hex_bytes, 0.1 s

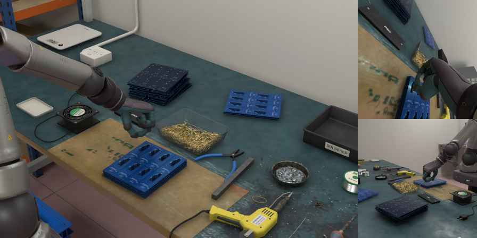R -99 777 1158, 26 94 -23, 74 -4 67, 0, tips 18 41 106, 19 51 108, 7 45 63, -10 43 56, -22 41 51. Base. Camera 821, 0 53 85, 100 1 0

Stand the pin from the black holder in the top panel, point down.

7E17EF80E80D7997F7FFF800800800800800800800800800800800800800800800800800800
